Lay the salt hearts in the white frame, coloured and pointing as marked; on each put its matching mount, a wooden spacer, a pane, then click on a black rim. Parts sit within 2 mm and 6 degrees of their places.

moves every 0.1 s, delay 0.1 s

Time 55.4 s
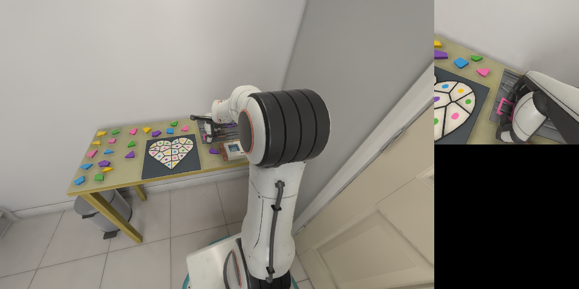C544 R485647413483598500491499600024t524535655i524599657m509562598r486558587l470557579e522536292

R501489499
R507483497500499500500
R518481493
R530483488500498500500
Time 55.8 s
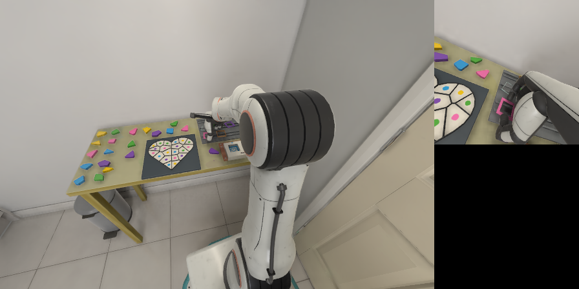C544 R486643413483598499491499600025t524535655i524598657m509563597r486558586l470557578e522536290

R540490484500497500500
R546496483499496500500
R548499482499496500500
R548499481499496500500
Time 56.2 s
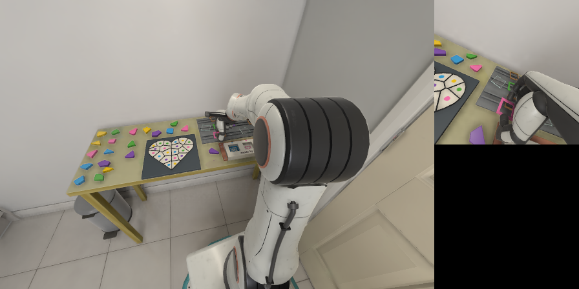C544 R502639407483598499487499599025t524535655i524598657m509563597r486558586l470557578e526534282

R547500481499497500500
R546500482499497500500
R544501483499496499500
R539502485499497499500
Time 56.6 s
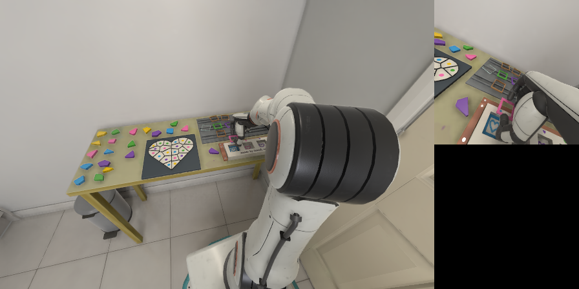C544 R519639401482598498482498598025t524535655i524598657m509563597r486558586l470557578e528533277

R531503488499498500500
R523504491499498499500
R513506494
R506506497
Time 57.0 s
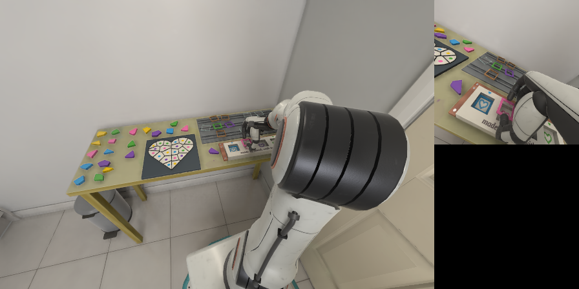C544 R536640395482598498478498597025t524535655i524598657m509563597r486558586l470557578e529533277

R502503499
hold
hold
hold
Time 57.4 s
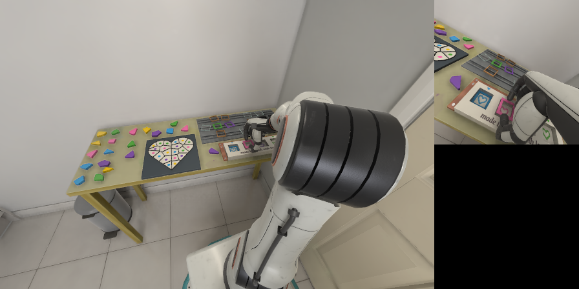C544 R538641394483599497477499597025t524535655i524598657m509563597r486558586l470557578e530533278

R500503499
R500507499
hold
R500501500
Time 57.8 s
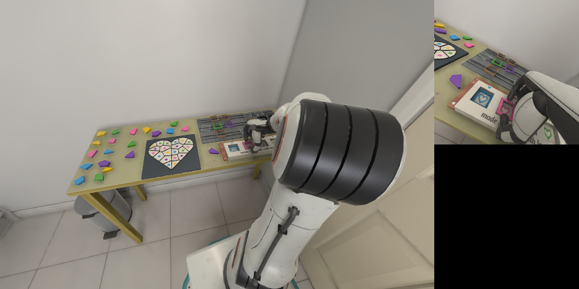C544 R538643394483599497477499597025t524535655i524598657m509563597r486558586l470557578e530533279

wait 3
Rt500501500i500499500
Rt500499500i500501500
Rt500498500i500502500
Rt500497500i500503500
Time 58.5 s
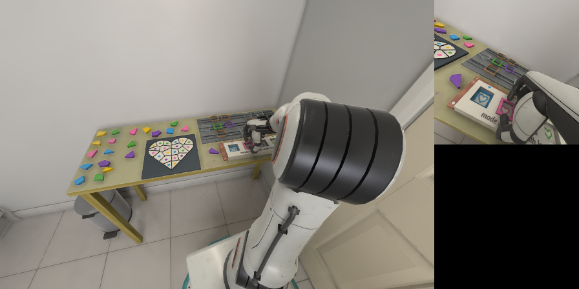C544 R538643394483599497477499597025t524535655i523599657m509563597r486558586l470557578e530533279

Rm500499504r500500503l500500502
Rm500499506l501498504
Rm500500506r500501504l501498504
Rm500500504r500500503l501499503
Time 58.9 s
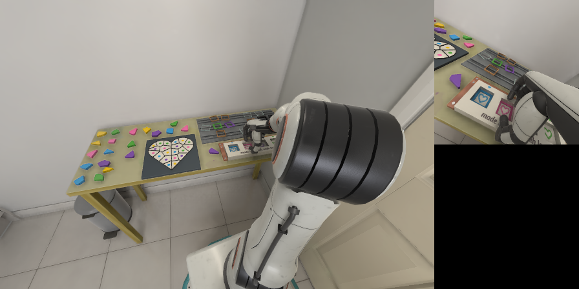C544 R538643394483599497477499597028t524532655i523601657m509562602r486558589l470556581e530533279

Rr500500503l500500502
Rm500500502l500500502
Rr500499502
hold
R500499500
R498494503
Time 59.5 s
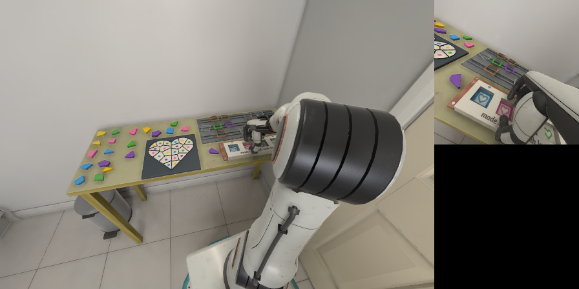C544 R538643394483599497477499597029t524532655i523602657m509562606r486557594l470555585e530533279

R496489508500498499500
R491488520501496498500
R485493532501495497500
R480497541501493496500
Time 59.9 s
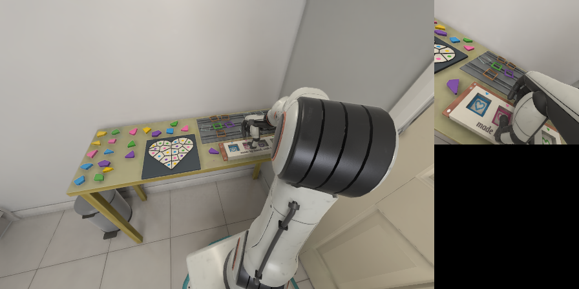C544 R535640400485599497474499597029t524532655i523602657m509562606r486557594l470555585e530534281

R478499547502492495500
R477499549503492495500
R477499549503492496500
R478500548503492496500
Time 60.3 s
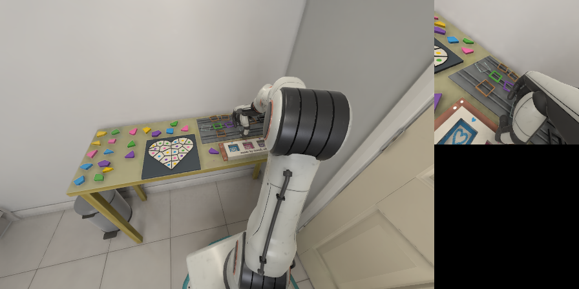C544 R526639420493600497462500593029t524532655i523602657m509562606r486557594l470555585e532538296

R480501544504493496500
R483503537504494497500
R487506528503495498500
R492509516
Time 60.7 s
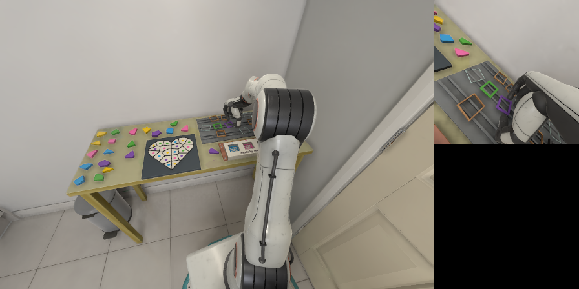C544 R518641438499600499453501588029t524532655i523602657m509562606r486557594l470555585e531545312

R496510506502499500500
R499506501
hold
hold
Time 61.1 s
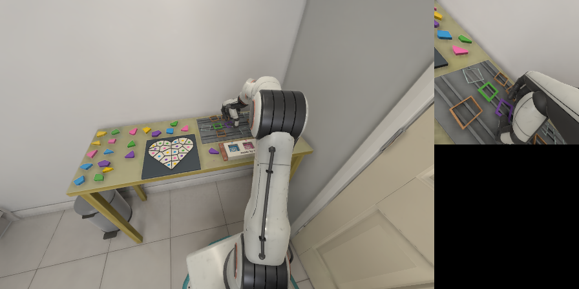C544 R516644441500600500451500587029t524532655i523602657m509562606r486557594l470555585e530548317

hold
R500503499
R500506500
R500507500
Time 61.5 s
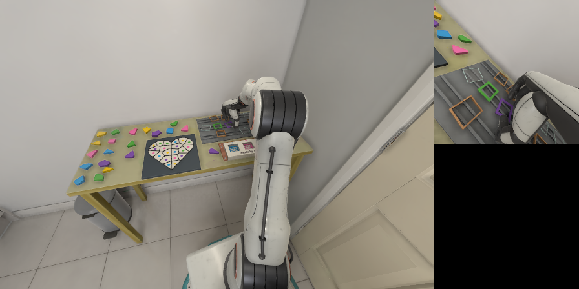C544 R516645441499600500451499587029t524532655i523602657m509562606r486557594l470555585e530548317

R500504499
hold
hold
hold
hold
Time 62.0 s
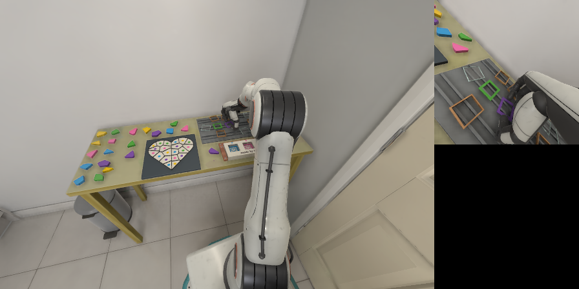C544 R516647441499600501451499587029t524532655i523602657m509562606r486557594l470555585e530548318

Rt500508500i500495500
hold
Rt501506500
Rt500500499i500497499m500500499
Rt500501498i501496498m500500496r499501497l500501497
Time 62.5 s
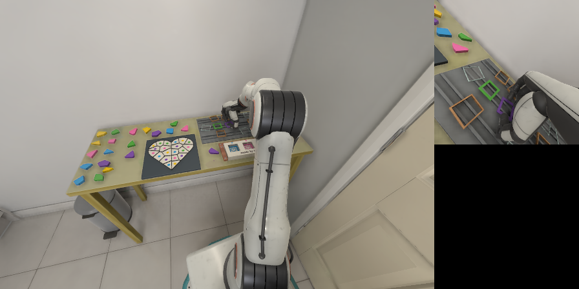C544 R516647441499600501451499587023t524536656i523600658m509562606r486557594l470555585e530548318

Rm500499495r500500496l501500496
Rt500503499m500500495r500500496l501501496
Rm500500496r500501496l500501497
hold
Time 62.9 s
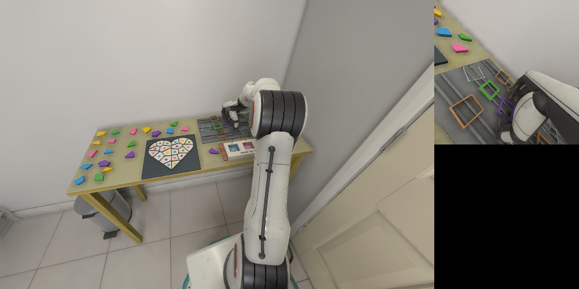C544 R516647441499600501451499587024t523535655i524598657m509561600r486557590l470556581e530548318

hold
R501492499
R503485497
R510481489501502500500
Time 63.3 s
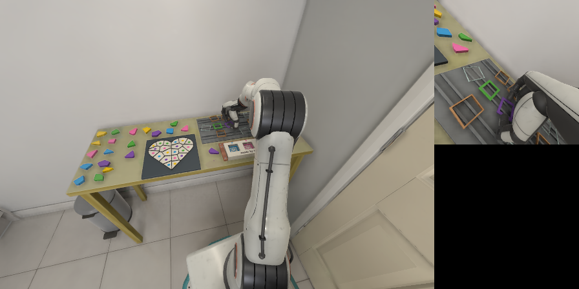C544 R516646441499600500451499587024t523535655i524598657m509562598r486558587l469557579e530548317

R518483479500504500500
R526487470500505500500m500501499r500500499l501500499
R532494464500506500500
R535498460499507500500
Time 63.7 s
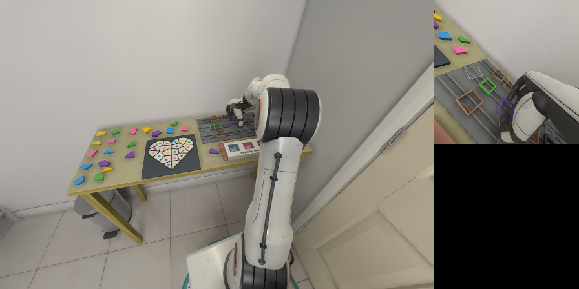C544 R523639434499600501456498590024t523535655i524598657m509562598r486558587l469557579e531543308

R535499460499507500500
R536499460499507499500
R535500461499507500500
R534500462499507500500
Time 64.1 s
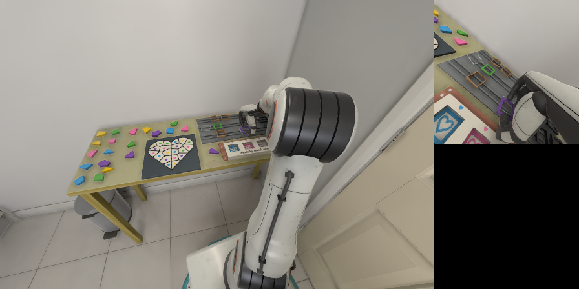C544 R539639417499600502466498594024t523535655i524598657m509563597r486558586l470557578e533537294

R532500465498506499500
R526501471498505499500
R520503477499504499500
R514505484499503499500
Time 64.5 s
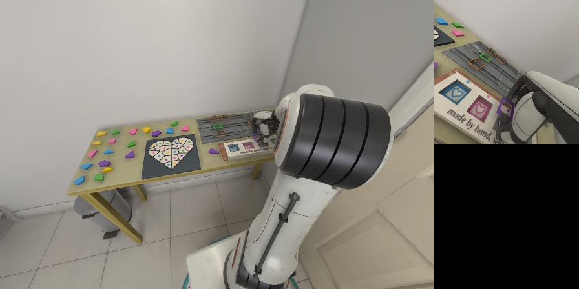C544 R552639403499600502475498597024t523535655i524598657m509563597r486558586l470557578e532534283

R508507491
R503505496
R501502499499500500500
hold
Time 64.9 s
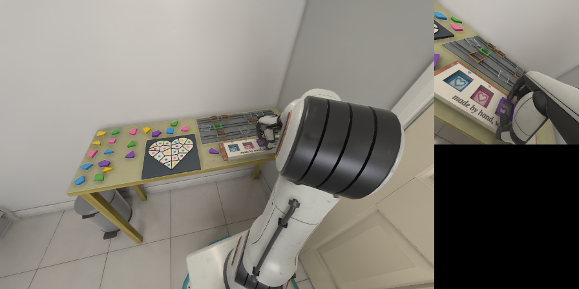C544 R556642398500600502477498597024t523535655i524598657m509563597r486558586l470557578e532534281

hold
R500503499
R500506499500501500500
R500505500
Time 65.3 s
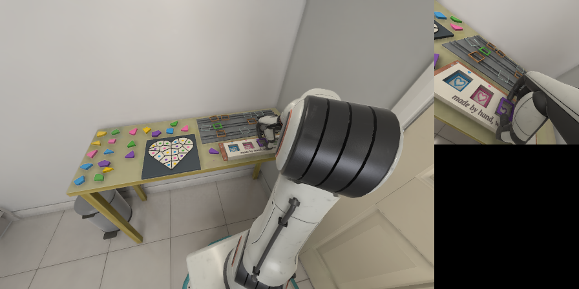C544 R556642398500600501477499597024t523535655i524598657m509563597r486558586l470557578e532534281

hold
hold
R500499499
Rt501502499i500498499
Rt500501500i500499500
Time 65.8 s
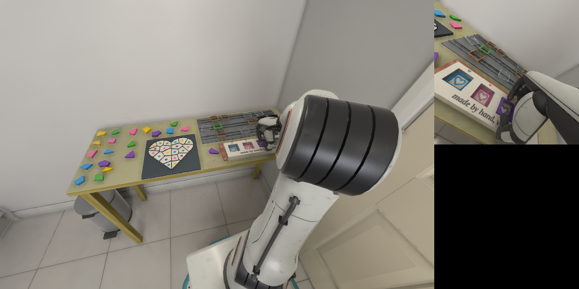C544 R556644398500600501478499598025t523535655i524598657m509563597r486558586l470557578e532534282

Rt500499500i500501500
Rt499498500i500502500
Ri500503500
Rt500498500m500499504r500500503l500500502
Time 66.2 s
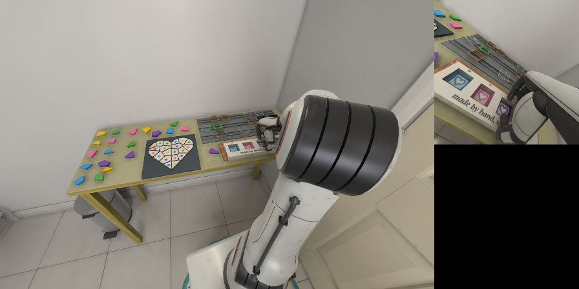C544 R556644398500600501478499598027t523534655i524600657m509563597r486558586l470557578e532534282

Rm500499506l500498504
Rt500499500m500500506r500500503
Rm500500504r500500503l500500502
Rr500500503l501500502
